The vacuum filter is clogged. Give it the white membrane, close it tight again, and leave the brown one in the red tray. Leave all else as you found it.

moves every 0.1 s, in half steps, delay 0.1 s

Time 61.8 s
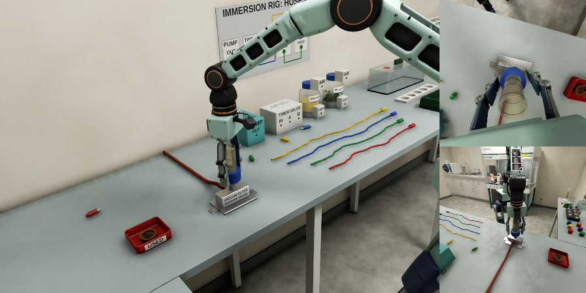C526 R494627473500600500466500406073e564518436

R500500500499386501500
R500500500500386500500
R500500500500386500500
R500500500500386500500
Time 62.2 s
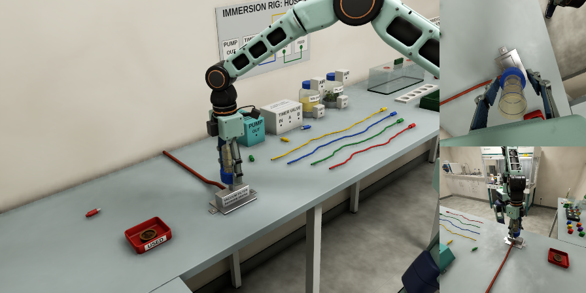C526 R494627473500600500550500413073e567518442

R500500500500388500500
R500500500500384500500
R500500500500386500500
R500500500499388501500
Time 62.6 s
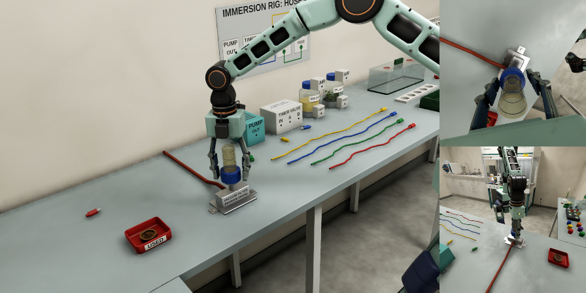C526 R494627473500600500599500483073e569519448

R500502500499384501500
R501502501500386500500
R500500500500388500500
R499498501500410500500
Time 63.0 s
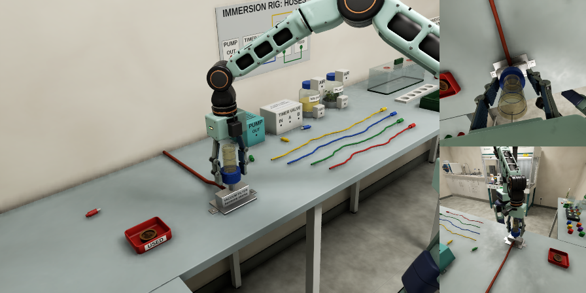C526 R494628473500600500577500564073e572521455

R500500500500436500475
R500502500500466500500
hold
hold
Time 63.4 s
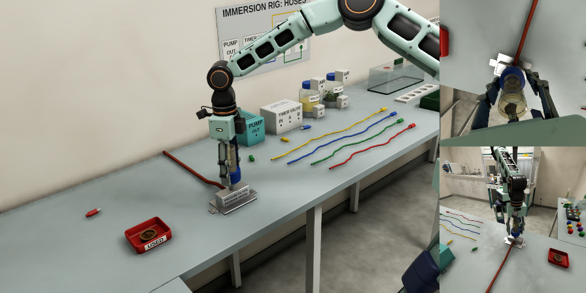C526 R494628473500600500536500593061e573522458

hold
hold
R501500501500504500500
R501500501500524500500
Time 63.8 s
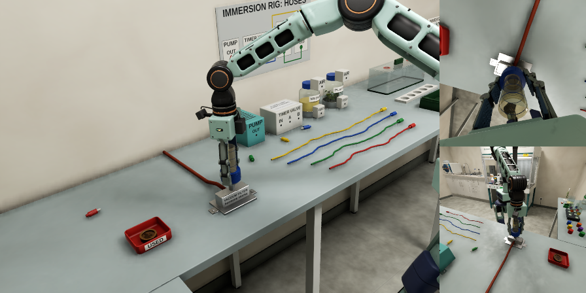C526 R494627473500600500535500594056e573522458

R501500501500548500500
R501500501500576500500
R501500501500600500500
R501500501500608500500
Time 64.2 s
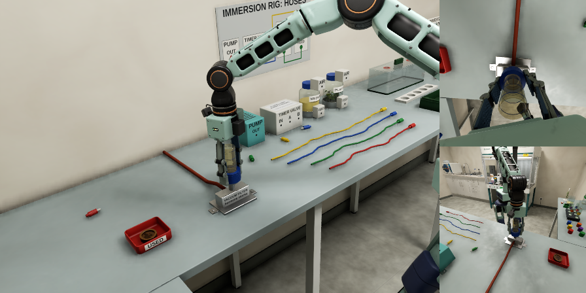C526 R494627473500600500565500576056e572521456

R501500501500612500500
R501500501500610500500
R501500501500608500500
R501500501500610500500
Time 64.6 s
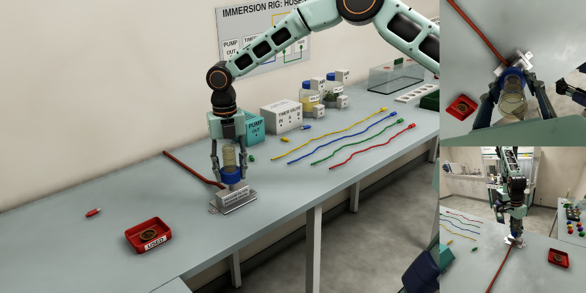C526 R494628473500600500600500505056e570519450

R501500501499610499500
R501500501500612497500
R501500501500610497500
R501500501500610497500
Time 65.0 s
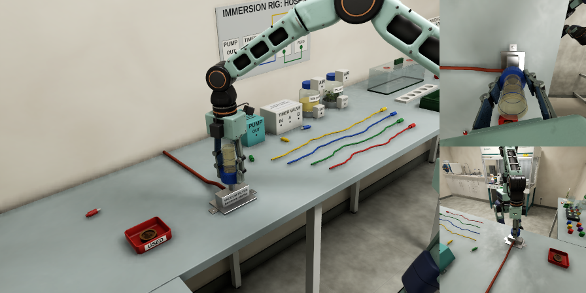C526 R494628473499600500571500430056e568518444

R503500500500610497500
R503500500499608499500
R503500500499610499500
R503500500499608499500
